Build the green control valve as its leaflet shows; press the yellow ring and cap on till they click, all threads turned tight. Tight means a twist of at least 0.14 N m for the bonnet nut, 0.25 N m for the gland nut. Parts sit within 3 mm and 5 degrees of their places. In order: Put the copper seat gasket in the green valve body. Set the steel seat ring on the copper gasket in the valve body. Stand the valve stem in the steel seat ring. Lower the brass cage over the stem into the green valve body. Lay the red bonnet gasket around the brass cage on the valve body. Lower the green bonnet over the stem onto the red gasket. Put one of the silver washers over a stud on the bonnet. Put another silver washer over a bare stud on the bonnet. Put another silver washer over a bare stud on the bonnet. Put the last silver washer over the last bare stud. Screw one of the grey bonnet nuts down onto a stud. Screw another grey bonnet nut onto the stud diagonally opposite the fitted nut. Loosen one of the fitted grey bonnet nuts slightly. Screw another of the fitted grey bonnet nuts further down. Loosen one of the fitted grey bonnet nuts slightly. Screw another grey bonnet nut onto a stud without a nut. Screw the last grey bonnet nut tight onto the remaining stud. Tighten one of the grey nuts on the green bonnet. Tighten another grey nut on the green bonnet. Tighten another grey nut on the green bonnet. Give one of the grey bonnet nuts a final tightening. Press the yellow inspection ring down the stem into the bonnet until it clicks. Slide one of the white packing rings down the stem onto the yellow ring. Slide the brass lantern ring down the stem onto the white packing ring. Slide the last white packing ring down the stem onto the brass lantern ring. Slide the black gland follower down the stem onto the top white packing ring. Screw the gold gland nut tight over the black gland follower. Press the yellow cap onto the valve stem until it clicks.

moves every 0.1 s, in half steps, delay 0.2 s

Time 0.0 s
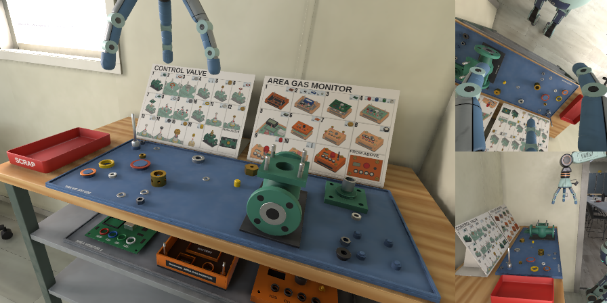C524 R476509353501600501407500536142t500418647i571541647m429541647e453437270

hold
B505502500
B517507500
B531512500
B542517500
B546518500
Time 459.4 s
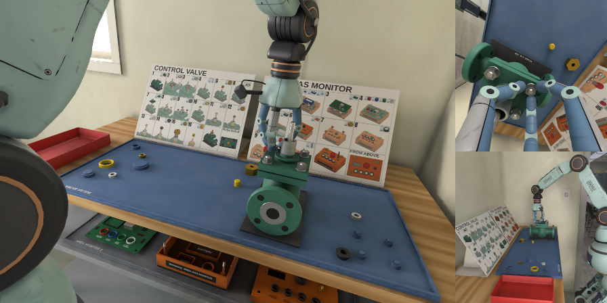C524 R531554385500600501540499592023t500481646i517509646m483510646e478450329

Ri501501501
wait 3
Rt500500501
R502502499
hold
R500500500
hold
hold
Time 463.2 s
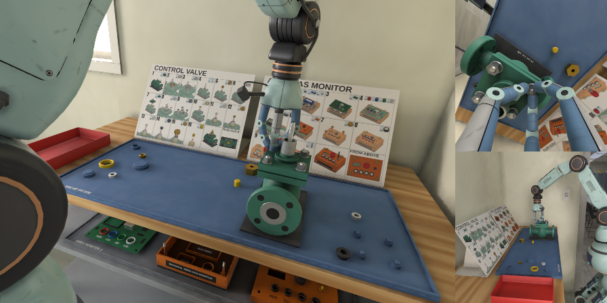C524 R531554385500600500527500596010t500487646i513505646m491509645e479451330

R498498501499502498500
hold
Ri460482463m531475467
R498498501500502500500
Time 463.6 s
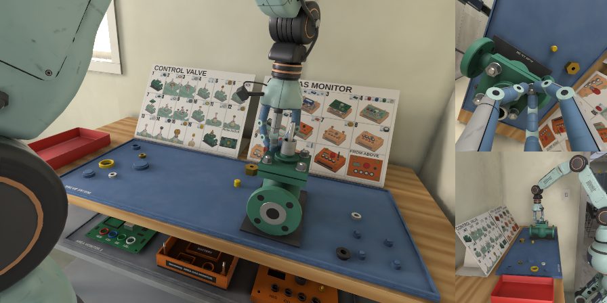C524 R531554385500600500531500595010t500487646i513505646m491509645e478451329

R499498503500510500500
R499498503500516500500t501532477i460483463m531474467
hold
hold
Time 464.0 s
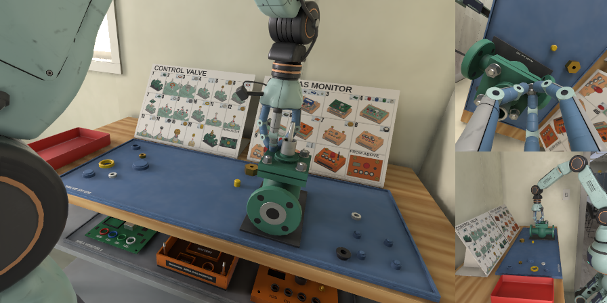C524 R531554385500600500535500593010t500487646i513504646m491509645e479451330

R498498501502516499500t501533477i459484463m530473468
R498498501502528499500
R499498503500522500500
R499498503t501532477i458485463m529471468
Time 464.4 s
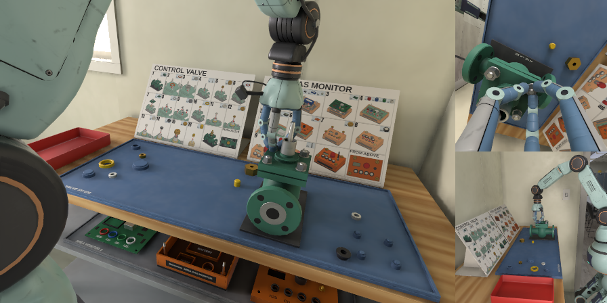C524 R531554385500600500544500590010t500487646i513504646m491509645e478451329

Rt501532477
Rt501532477m528471468
Rt501533477i458486463
Rt502533477m528471468
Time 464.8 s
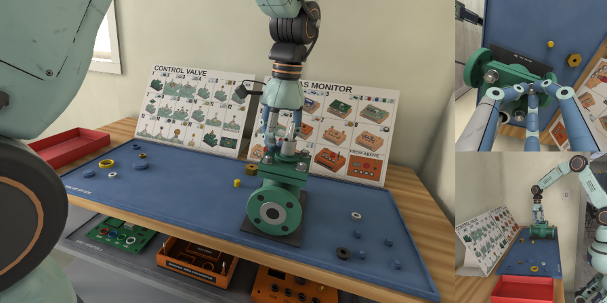C524 R531554385500600500549500587010t500487646i513504646m491509645e479451329

Rt502533477i458486463
Rt502532477m528470468
Rt502532477
Rt502532477i458486462m528470467
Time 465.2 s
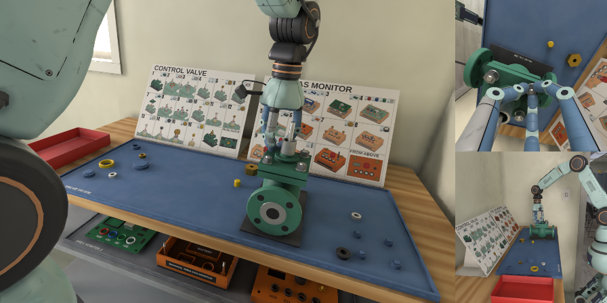C524 R531554385500600500549500587010t500487646i513505646m491508645e479451329

Rt502533477
Rt502533477
Rt502533477
Rt502533477
Rt502533477
R499498503500506500500t502533477i458486462
R499498503500512500500t502533477
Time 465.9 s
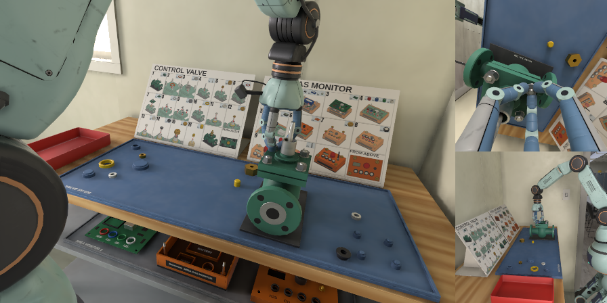C524 R531554385500600500549500587010t500487646i512505646m490508645e479451329

R498498501500514500500t502533477m528470467
Rt502533477
Rt502532477m528469467
Rt502533477i457487462
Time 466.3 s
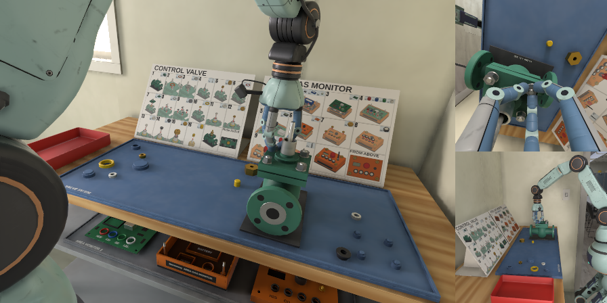C524 R531554385500600500554500584010t500487646i513505646m490508645e479451330

Rt502533477
Rt502533477
Rt502532477m528468467
Rt503532477
Rt503532477
Rt503533477
Rt503532477m527468466
Rt503532477i457488462
Rt503532477m527467466
Rt503532477
Rt503532477
Rt503532477i456488462
Rt503532477
Rt503532477
Rt503532477i456488461
Rt503532477
Rt502521488i468489478m520477480
Rt500504498i494499498m503495498
Rt500498500i501501500m499501500
Rt500497500i503502500m497501500
R500500500t500494500i505504500m494502500
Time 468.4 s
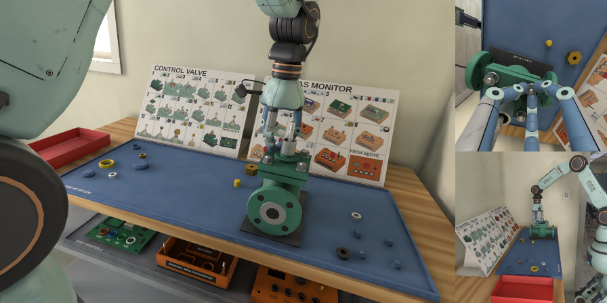C524 R531554385500600500554500584011t500486647i513505646m490508646e479451329

Rt500494500i505505500m493501500
Ri503504500
Rt500499500
hold
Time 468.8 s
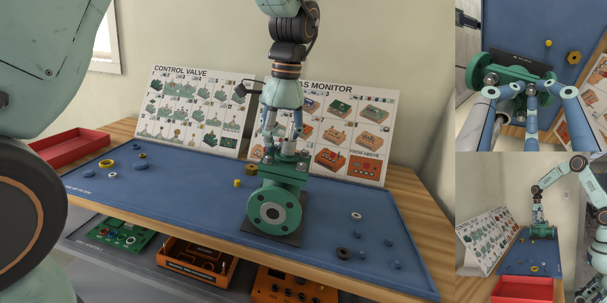C524 R531554385500600500555500583023t500480647i518509647m484511646e478451329

hold
R500500500500476500500
R500500500502456499500t500506500i496498500m503498500
R500500500502462499500
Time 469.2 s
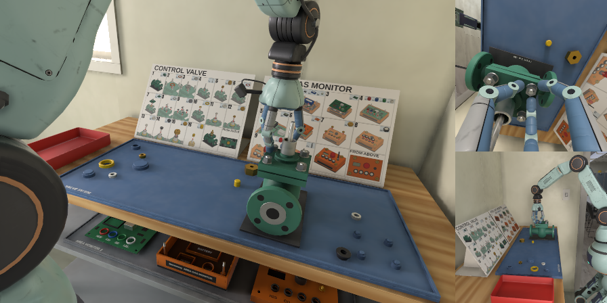C524 R531554385500600500553500585027t500479647i519511647m481511646e479451329

R500500500500478500500t500506500i496497500m504498501
R500500500500488500500t500506500i496497500m504498501
R500500500500492500500t500502500i496497500m504497500
Rt500500499i495498500m505497499
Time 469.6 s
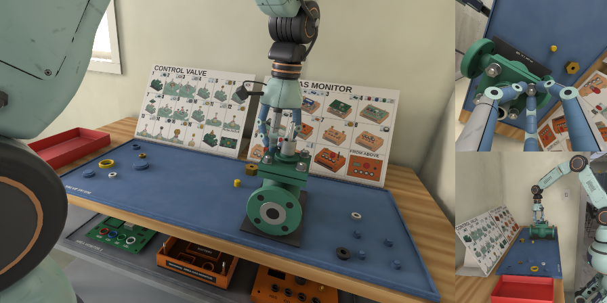C524 R531554385500600501532500595019t500484647i515509647m484510647e478451329

Ri499500500m505497500
Rt500510496i491495495m509495495
Rt500523488i476486482m524487483
Rt500527484i470483476m529483476
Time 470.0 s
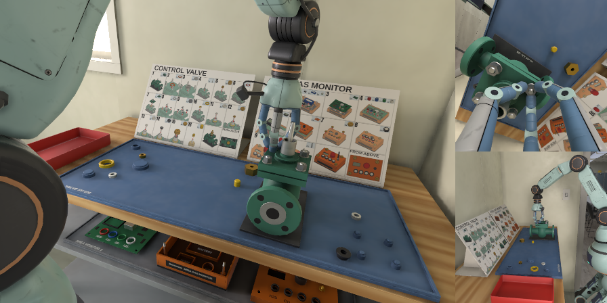C524 R531554385500600501529499596014t500484647i513507648m487507648e478451329

hold
Rt500525485i471483477
R501498502500502500500
R501498502500504500500
R501498502500506500500t500526484i470482475m529482476
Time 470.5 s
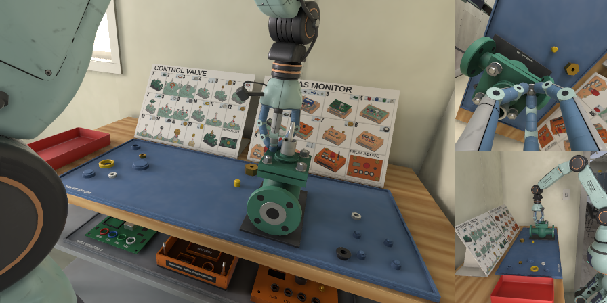C524 R531554385500600500529500596010t500487646i512507646m489507646e478451329

R501498502500508500500t500529481i466480471m532481472
R501498502500508500500t500532478i464479466m535479467
R499498503500508500500t500533476i462479463m536478464
R499498503500510500500m535478465
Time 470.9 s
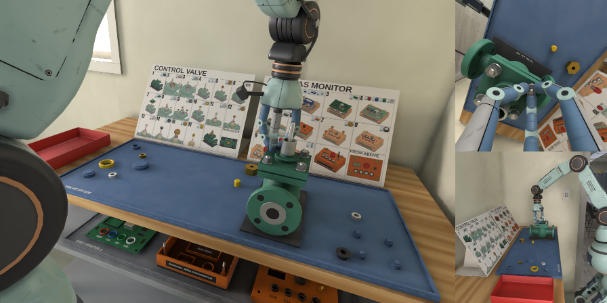C524 R531554385500600500534500594010t500487646i512506646m489507646e479451329

R501498502500510500500m535477465
R499498503502512499500
R499498503501514497500
R499498503500514500500
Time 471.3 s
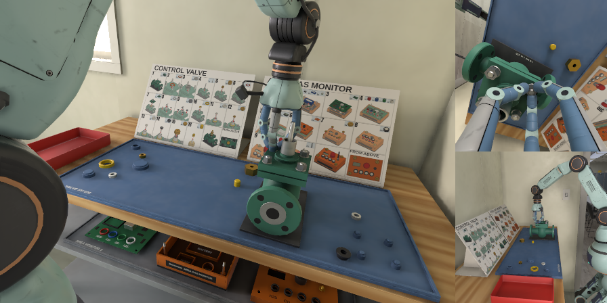C524 R531554385500600500540500592010t500487646i513505646m490508646e479451330

R499498503500512500500
R499498503500512500500
R499498503500508500500t500533477i460482464m532475466
hold
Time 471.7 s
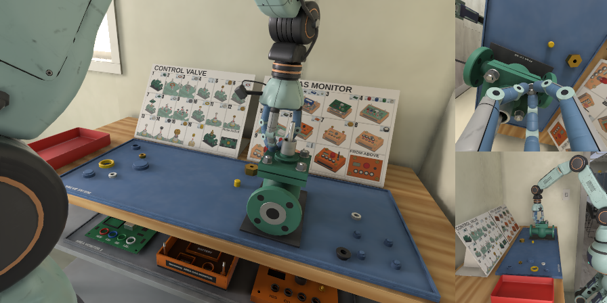C524 R531554385500600500549500587010t500487646i513504646m491509646e478451329

hold
R499498503500510500500
R499498503500516500500t501532477i460483463m532474466
R499498503502512499500
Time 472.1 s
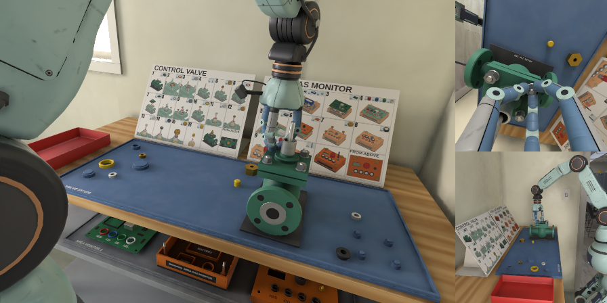C524 R531554385500600500551500586010t500487646i513504646m491509646e479451329

Rt501533477i459484463m531473466
hold
hold
Rt501533477i458484463m530472466
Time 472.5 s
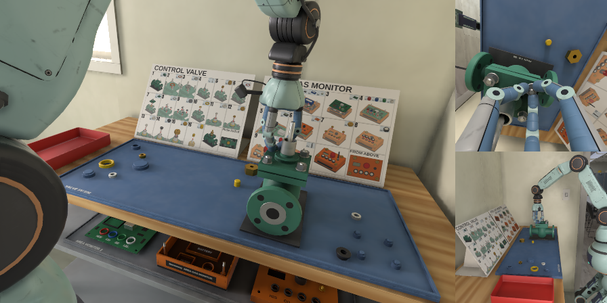C524 R531554385500600501556500583010t500487646i514504646m491509646e478451329

Rt501533477i458485463
Rt501533477m530471466
Rt501533477
Rt502533477
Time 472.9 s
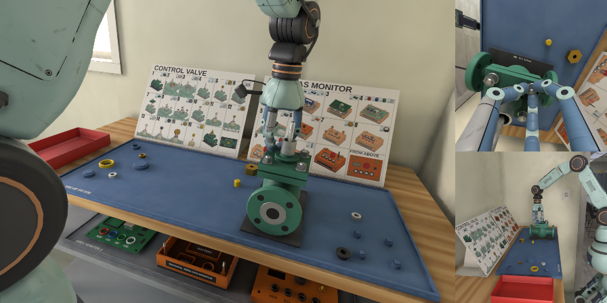C524 R531554385500600500556500583010t500487646i513504646m491509646e478451329

Rt502533477m530471466
Rt502533477
Rt502533477i458485463
Rt502533477i458485462m530471466
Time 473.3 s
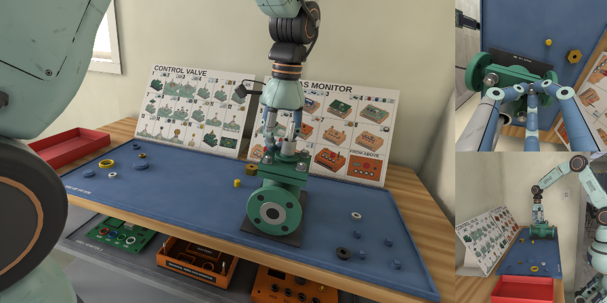C524 R531554385500600500556500583010t500487646i513504646m491508646e478451329

Rt502533477
R499498503500502500500t502533477m530470466
R499498503500508500500t502533477
R499498503500512500500t502533477
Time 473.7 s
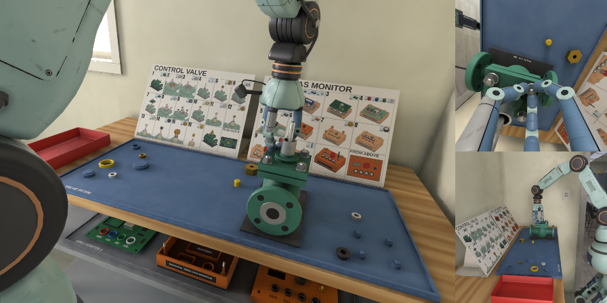C524 R531554385500600500556500583010t500487646i513505646m490508646e478451329

Rt502533477i458486463
Rt502533477i457486462m529470466
Rt502533477
Rt502533477m529469466
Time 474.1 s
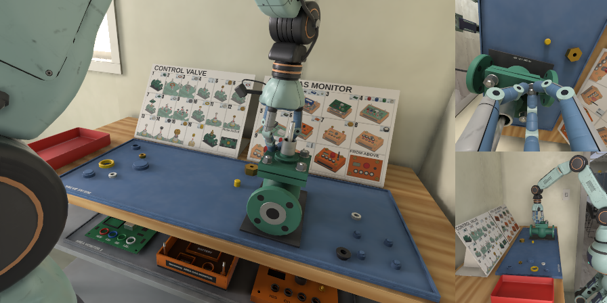C524 R531554385500600500560500580010t500487646i513505646m490508646e479451329

Rt502533477
Rt502533477
Rt502533477
Rt502533477i457486462
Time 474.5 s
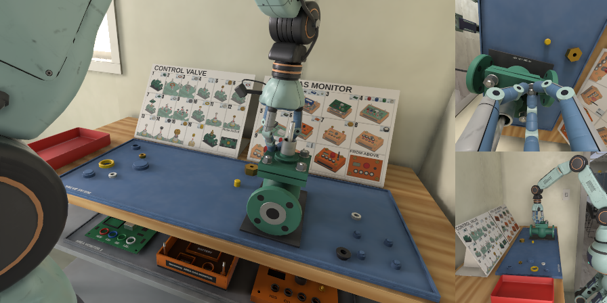C524 R531554385500600500560500580010t500487646i513505646m490508646e479451329

Rt503533477
Rt503533477
R499498503500508500500t503533477m529469465
R499498503500514500500t503533477
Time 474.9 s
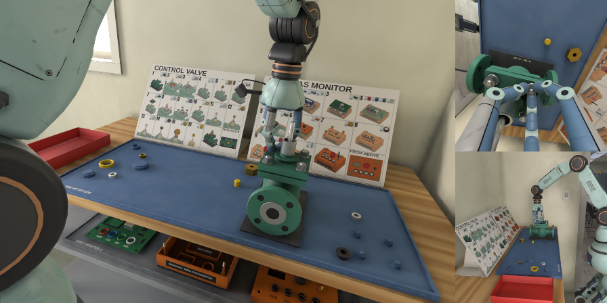C524 R531554385500600500560500580010t500487646i513505646m490507646e479451329

R499498503500512500500t503533477i457486462
Rt503533477
Rt503533477m529468465
Rt503533477i457487462
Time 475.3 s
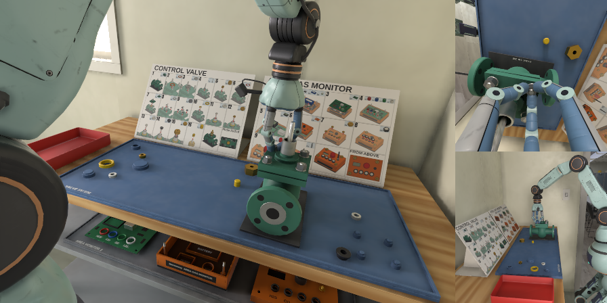C524 R531554385499600500565501576010t500487646i513505646m490508646e479451330

Rt503533477
R498498501501510497500t503533477
R498498501501522497500t503533477m529468465
R499498503500524500500t503533477
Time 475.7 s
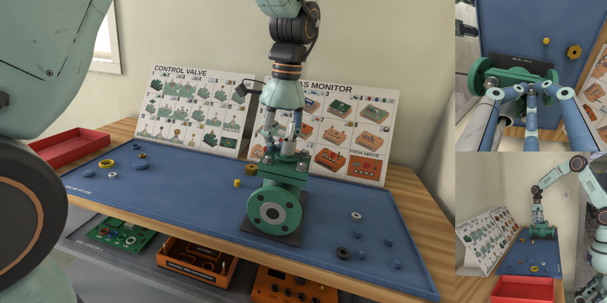C524 R531554385500600500565500576010t500487646i513505646m490507646e479451330

Rt503532477
Rt503533477m528467465
Rt503533477
Rt503533477i456488461
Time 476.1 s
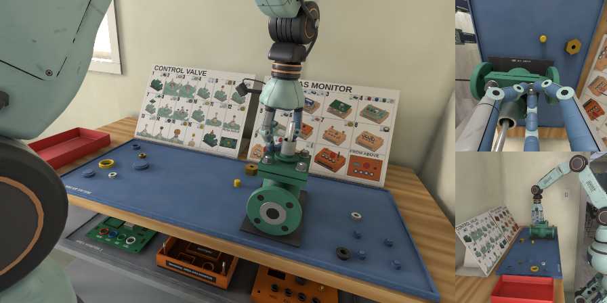C524 R531554385500600500573500569010t500487646i513505646m490508646e478451329

Rt502518490i473492483m517480485
Rt500499500i499500500m501500500
Rt500498500i502501500m498501500
Rt500497500i503503500m496501500
Rt500494499i505505499m493502499
R500500500500502500500t500494499i504505500m493502500
Rm495501500
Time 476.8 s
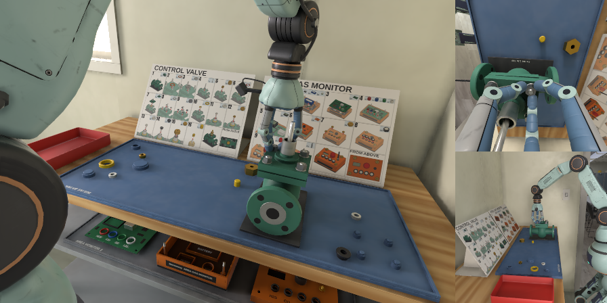C524 R531554386500600500574500568018t500483647i516506646m487510646e478451329

Rt500499500
Ri500501500
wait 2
R500500500500466500500
R500500500500438500500t500504500i496498500m504498500
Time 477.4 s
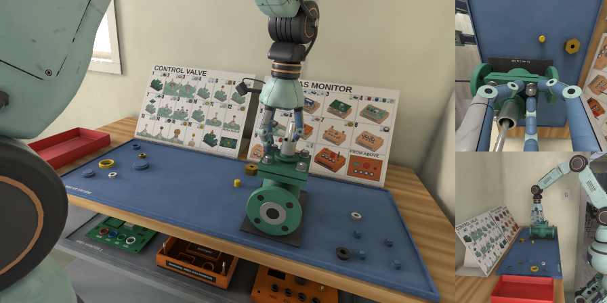C524 R531554385500600500574500567027t500478646i519510646m481511646e478451329

R500500500500456500500
R500500500500484500500t500504500m504498500
Rt500504500i496498500m504498500
Rt500504500i496498500m504498500
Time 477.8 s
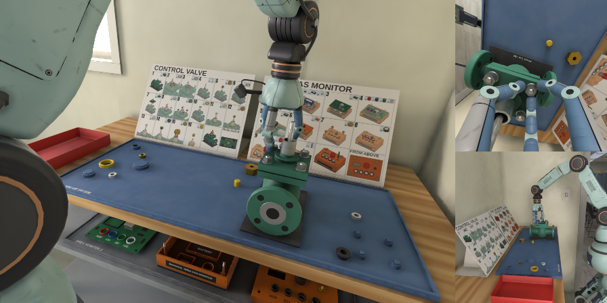C524 R531554385500600500551500586022t500481646i516509646m484510646e478451329

Rt500504500i496498500m504498500
Rt500499500i500501500m504497500
Rt500512494i485491491m515491491
Rt500524485i471483477m528483477
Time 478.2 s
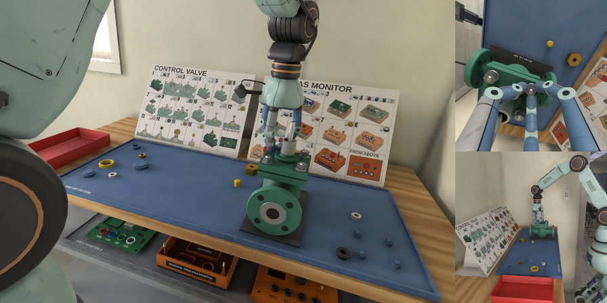C524 R531554385500600500550500586014t500485647i513508647m487508647e478451329

Rt500526483i469482474m530482473
Rt500523486i472484478m527484478
Rt500522487i473485479m526485479
hold
Rm526484479
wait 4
R500498500500502500500
R500498500500504500500
R500498500500506500500
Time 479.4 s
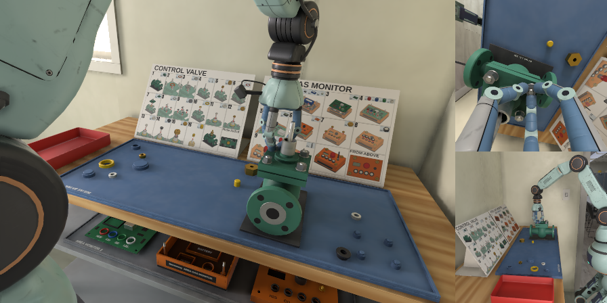C524 R531554385500600500550500586010t500486645i512506646m489507646e478451329

R500498500500508500500
R500498500500508500500
R500498500500508500500
R500498500500510500500t500523486i471484477m527482477
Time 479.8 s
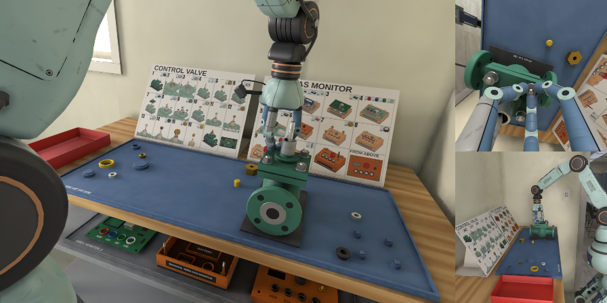C524 R531554385500600500554500584010t500486645i512506646m489507646e478451329

R498498501500510500500t500526483i467482473m530480473
R498498501500510500500t500529480i464481468m533479468
R500498500500512500500t500530479i463481466m534478466
R498498501500514500500
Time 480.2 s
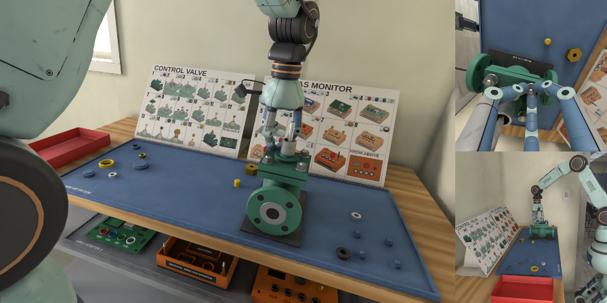C524 R531554385500600500560500580010t500486645i512505645m490507646e478451330

R498498501500514500500i462482466m532477467
R498498501500512500500
R498498501500508500500
hold
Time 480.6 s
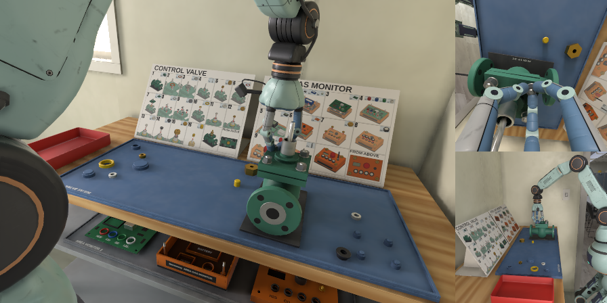C524 R531554385500600500567500574010t500487645i513504645m491508645e478451330

Ri461484465m531475467
hold
hold
hold
Rt501530479i460484465m530474467
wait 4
Rt501530479i460485465m530473467
hold
hold
Rt501530479i459486465m530472467
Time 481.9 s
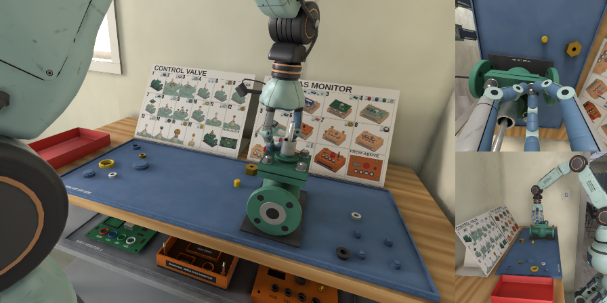C524 R531554385500600500569500572010t500487645i513504645m491508645e479451329

Rt501530479
Rt501530479
Rt501530479m530472467
Rt501530479
Rt502530479
Rt502530479i459486465m529472467
Rt502530479
R498498501500508500500t502530479m529471467
R498498501500520500500t502530479
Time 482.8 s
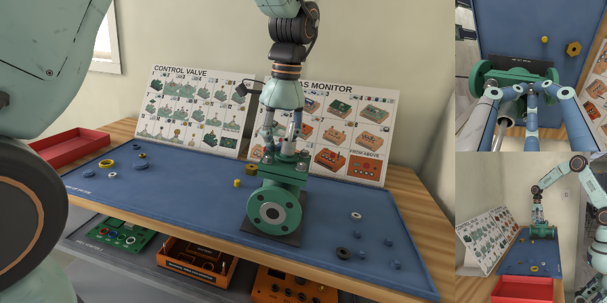C524 R531554385500600500569500572010t500487645i513505645m491508645e478451330

R498498501500520500500t502530479i459487465
R498498501500512500500t502530479
Rt502530479i458488465m528470467
Rt502530479
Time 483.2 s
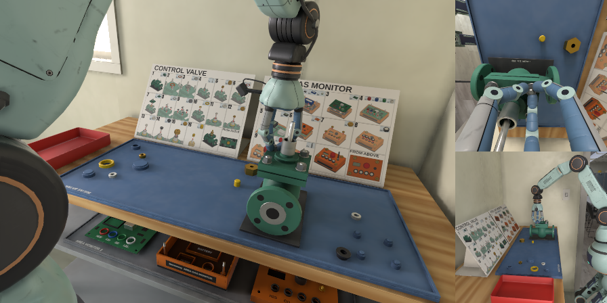C524 R531554385500600500575500566010t500487645i513504645m491508645e479451329

Rt502530479
Rt502530479
Rt502530479i458489464m528469466
Rt502530479
Rt502530479
Rt502530479i457489464m527468466
Rt502530479
Rt502530479i457490464
Rt502530479
Rt502530479
Rt502530479m527467466
Rt503530479
Rt503530479
Rt503530479i457491464
Rt503530479m526467466
Rt503530479i456491464m526466466
Rt503530479
Rt503530479
Rt503530479
Rt503530479
Rt503530479
Rt503530479i456492464m526466466
Rt503530479
Rt503530479i456492463m526465465
Rt503530479
Rt503530479
Rt503530479
Rt503530479
Rt503530479m525465465
Rt503530479
Rt503530479i455493463
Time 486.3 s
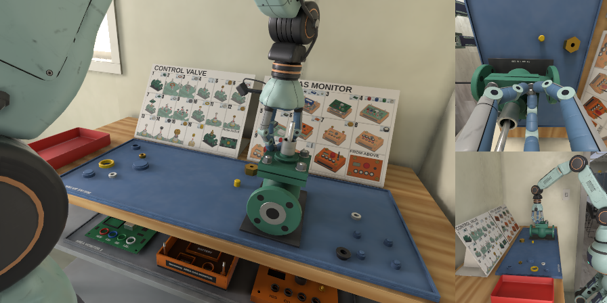C524 R531554385500600500576500565010t500486645i513505645m490508645e478451329

Rt502524485i462491471m523471473
Rt501508496i487496494m509491494
Rt500499500i501500500m499500500
R500498500t500497500i502502500m498501500
Rt500496500i503503500m496501500
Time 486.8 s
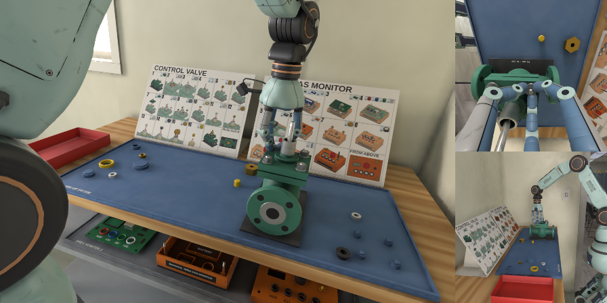C524 R531554385500600500576500565012t500485646i513505646m490509646e478451329

hold
R500500500
Ri502502500m497501500
Rt500499500i502502500m496501500
Rt500498501i501502501m497500501
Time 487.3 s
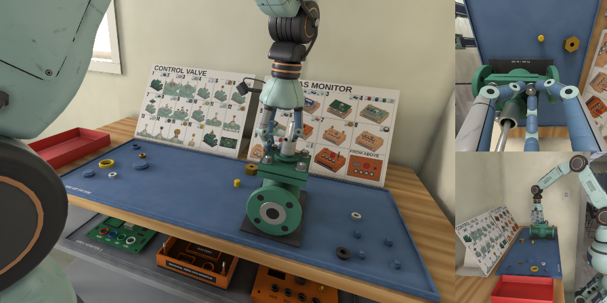C524 R531554385500600500577500564020t500481646i517507646m486510646e478451329

Ri501502501m498500501
hold
Rt500499500i500501500m499500500
R500500500500496500500
R500494500500472500500
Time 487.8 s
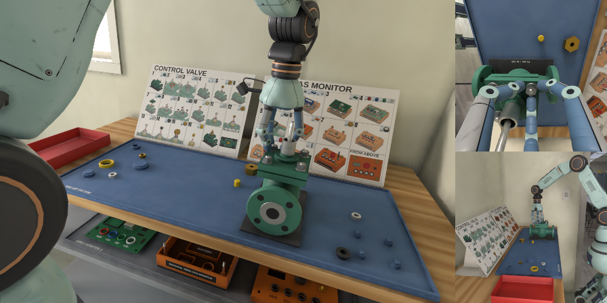C524 R531554385500600500577500564026t500479647i518510647m482511647e478451329

R500488500500452500500
R500478500502466499500
R502472499500490500500i501500500m499500500
R507464497500516500500
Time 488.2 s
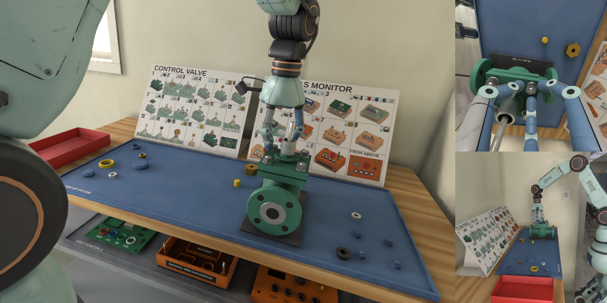C524 R531553385500600500563500577026t500479647i518511647m482511647e478450329

R514460496500536500500
R519468494500550500500
R525482491500556500500
R525490491498560501500
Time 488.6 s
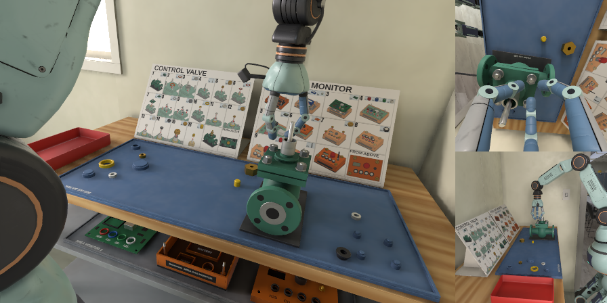C524 R532545385500600500570499572027t500479646i519511647m481511647e477449327

R525494491498560501500
R525496491500560500500
R525498491500560500500
R525500491500560500500
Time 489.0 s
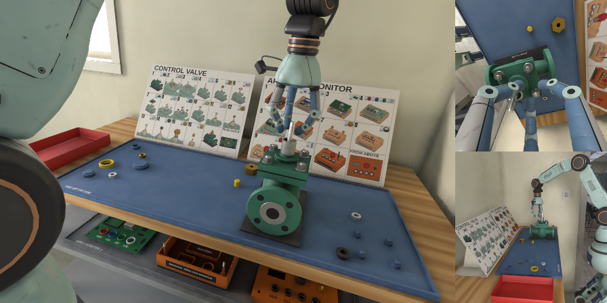C524 R538542383500600500594500534027t500479646i519511647m481511647e479450327

R525504491499560498500
R523510492499560498500
R522516490500556500500
R518526492500544500500
